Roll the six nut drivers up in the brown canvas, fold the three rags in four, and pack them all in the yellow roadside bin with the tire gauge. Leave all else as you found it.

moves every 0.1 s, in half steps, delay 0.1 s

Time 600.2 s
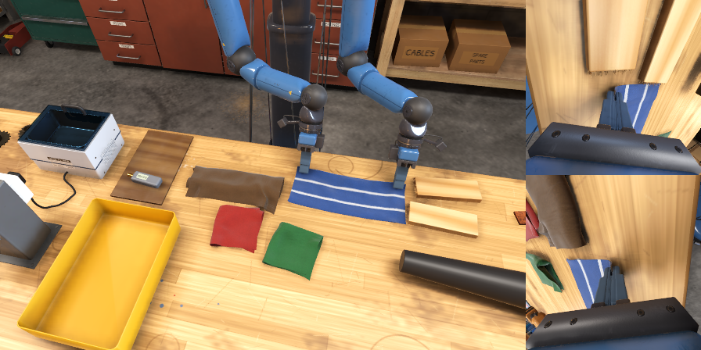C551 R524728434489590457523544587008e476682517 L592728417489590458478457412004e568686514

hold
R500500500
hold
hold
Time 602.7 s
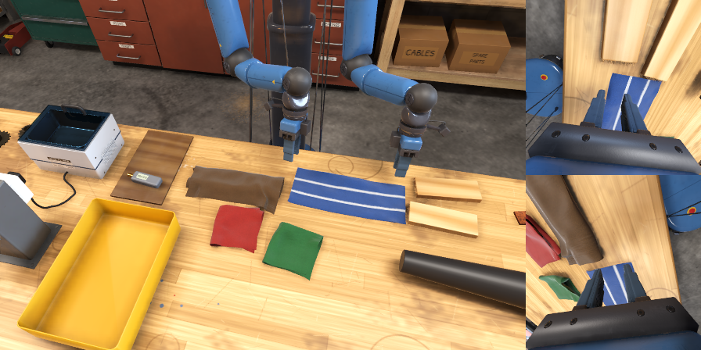C551 R510711435493595471547529583037e472683515 L590717421493597475491474404037e569685508

R432474480494530492500 L468500492500464511500
R432474480492532492504 L468500492500464511504
R432476480492532492500 L468500492501466513500
R434476479495530493504 L468498492501466513503
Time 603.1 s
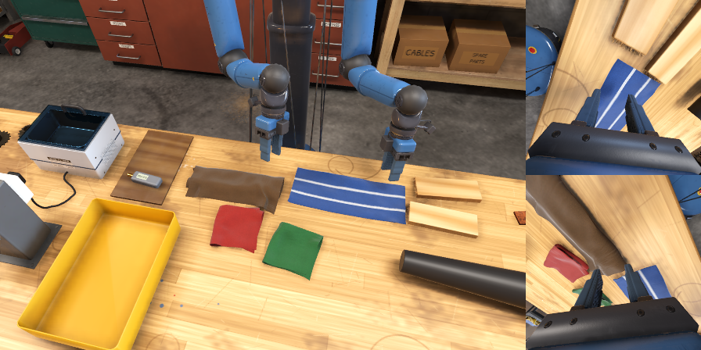C551 R495706431492594467568529568041e468683516 L583717420492596474520475405045e568685509

R442486473496532491500 L468498492500464511500
R454496465495532489504 L468500492500464511504
R458502464496534491500 L468502492501464513500
R458502464498534490504 L468500492501464513504
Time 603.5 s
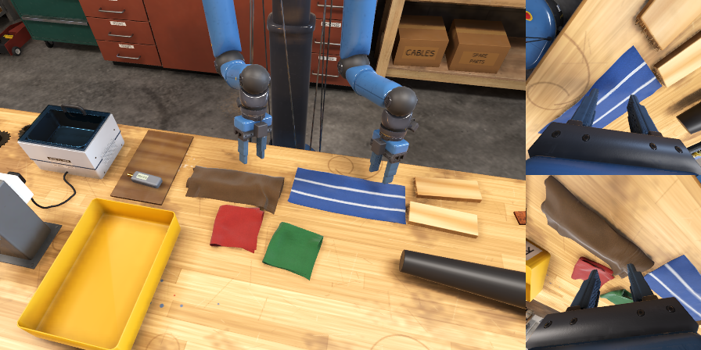C551 R483704425491594466584525549049e466683513 L576717418491596472547479414052e567685509

R458500464497534488500 L468500492500466511500
R458500464497534488505 L467500490500466511503
R458502464497532488500 L468500492501464513500
R458500464495532489504 L468498492501464513504
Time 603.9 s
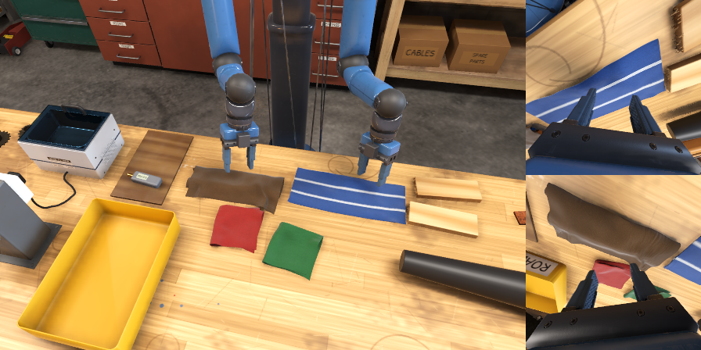C551 R473704417491594467595518524058e464681507 L569717416491595470570485430059e566685509

R459500466495534489500 L468498492501466513500
R459500466497534488504 L470500491500466511504
R458500464497532488500 L470500491500464511500
R458500464497532488505 L467500490501464513503
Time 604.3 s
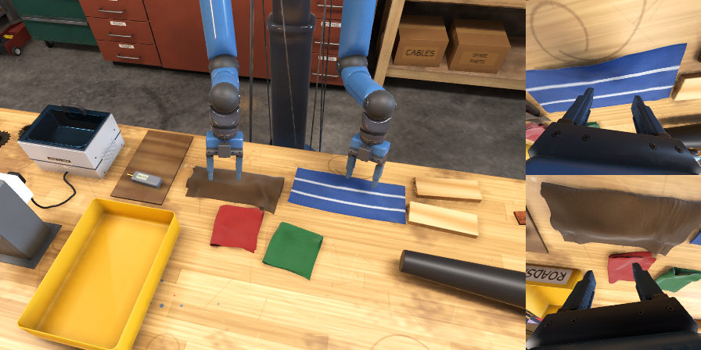C551 R464704409491594467600509499066e462679501 L562717414491595469587492451067e566685509

R458502464497534488500 L467498490501464513500
R461500467498532490500 L470504491500468511500
R476500480498520495500 L479532487501480506500
L490556482
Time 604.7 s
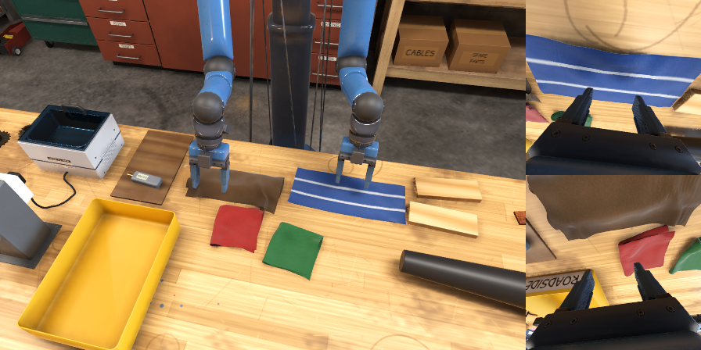C551 R455705401491594468597501475071e460677496 L555718412491594467597500474070e565685508

L497546488
L501522497
L500512500
L500512500
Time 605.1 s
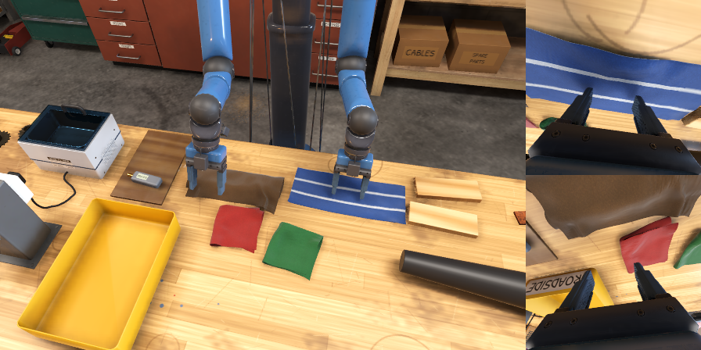C551 R455705401491594467597501474071e460677496 L554727410491594467597500476070e565685508

L500512500
L500510500
L501506502
hold
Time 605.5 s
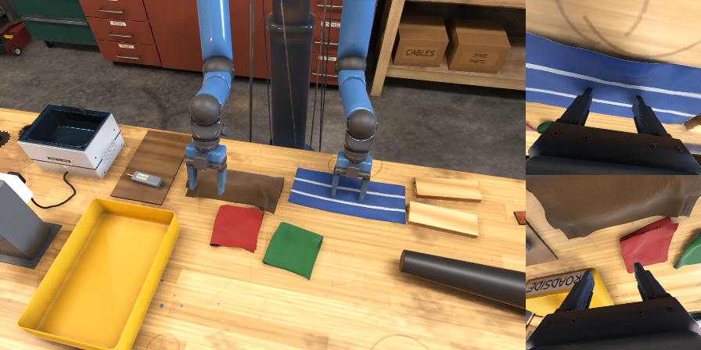C551 R455705401491594467597501474071e460677496 L554729410491594467597500475070e565685508

hold
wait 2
L501504502500500500494
hold
hold
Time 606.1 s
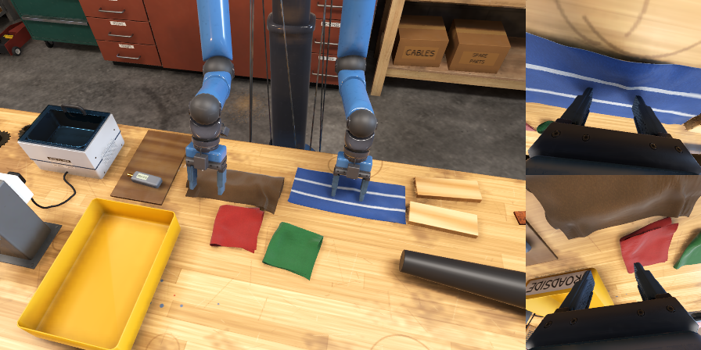C551 R455705401491594467597501474071e460677496 L554729410491594466597500475070e565685509

hold
hold
hold
L500504500502500499495
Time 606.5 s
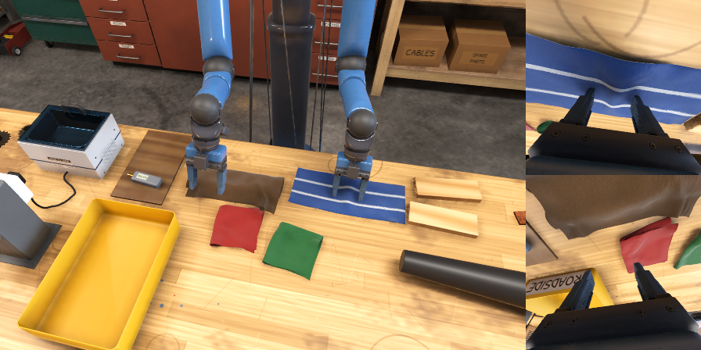C551 R455705401491594467597501474071e460677496 L554729410491594466597500475064e565685509

hold
hold
L501504502500500500495
hold
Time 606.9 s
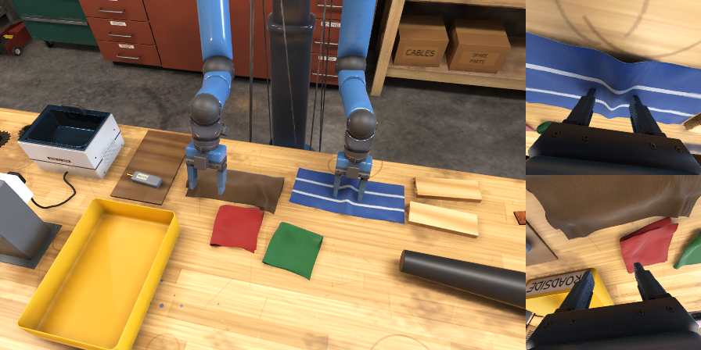C551 R455705401491594467597501474071e460677496 L554729410492594467597500475054e565685508

hold
L501504502500500500495
hold
hold
